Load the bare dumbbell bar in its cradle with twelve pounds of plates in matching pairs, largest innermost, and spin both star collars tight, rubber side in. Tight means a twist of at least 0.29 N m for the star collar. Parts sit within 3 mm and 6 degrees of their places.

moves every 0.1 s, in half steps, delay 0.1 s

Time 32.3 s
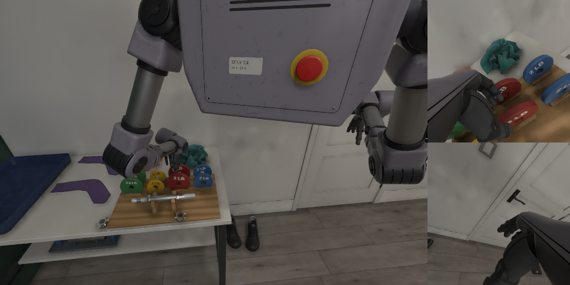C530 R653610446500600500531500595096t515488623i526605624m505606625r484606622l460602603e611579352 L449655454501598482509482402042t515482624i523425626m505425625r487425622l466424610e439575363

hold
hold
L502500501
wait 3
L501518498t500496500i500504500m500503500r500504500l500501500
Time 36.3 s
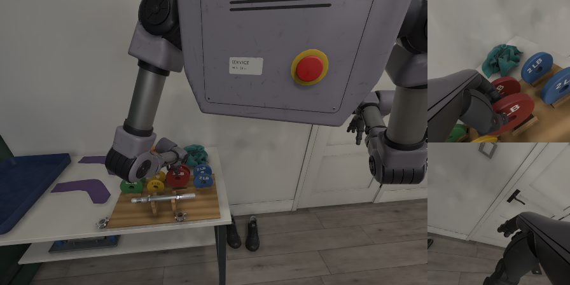C530 R653610446500600500531500595096t515488623i526605624m505606625r484606622l460602603e611579352 L449660453500600495505495400012t515466624i522440625m505440625r488441622l470444610e442576359

L499450502501528498500
L502448501500530500500
L510452494500534500500
L519460488500536500500
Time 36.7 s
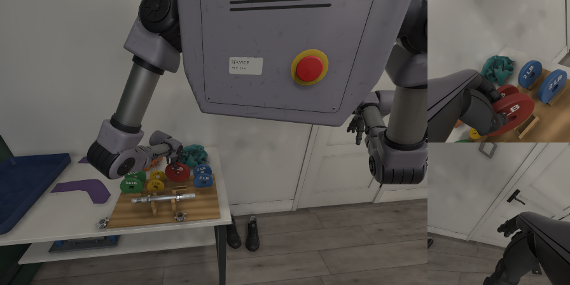C530 R653610446500600500531500595096t515488623i526605624m505606625r484606622l460602603e611579352 L450651453499600495483495402012t516466624i522440625m505440625r488442622l470444610e433571357

L526472478498536499500
L532482473498536499500
L539488469500536500500
L542490467501536498500
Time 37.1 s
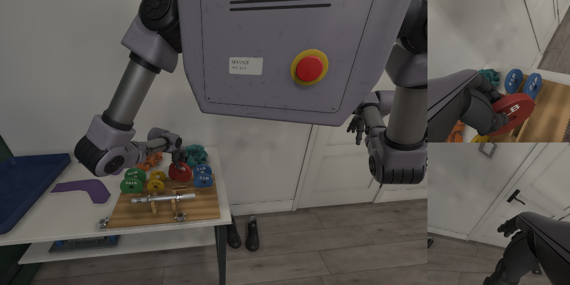C530 R653610446500600500531500595096t515488623i526605624m505606625r484606622l460602603e611579352 L456647447497600496457495410011t516466624i522440625m505440625r488442622l470444610e428567355

L542492464499536497500
L541492466498536499500
L541492466500536500500
L543494465500536500500t503466484m500510495
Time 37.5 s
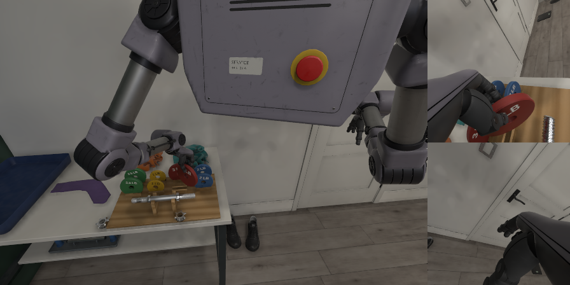C530 R653610446500600500531500595096t515488623i526605624m505606625r484606622l460602603e611579352 L465647439496600497434495425011t516466624i522440625m505440625r488442622l470444610e430567352

L542494464498536499500
L542492464498536499500
L540494468500536500500
L539500469498536499500
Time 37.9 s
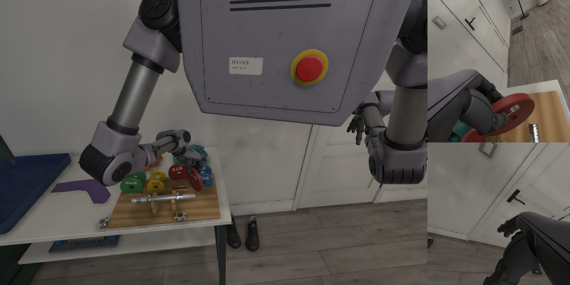C530 R653610446500600500531500595096t515488623i526605624m505606625r484606622l460602603e611579352 L475647431495600498416495446011t515466624i522440625m505440625r488442622l470444610e434569349

L533508475498536499500
L523516481500536500500
L513528489500534500500
L506536494498534499500
